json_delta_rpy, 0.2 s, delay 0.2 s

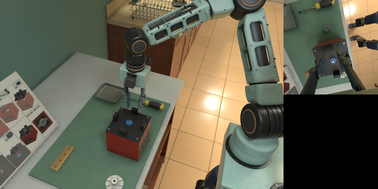R 463 -34 210, 1 0 -100, -100 -1 -1, 40. Base. Camera 223 575 855, 24 -70 -67, -93 -36 5

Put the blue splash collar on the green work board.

{"arm": {"position": {"x": -0.5, "y": 5.9, "z": -7.5}}}
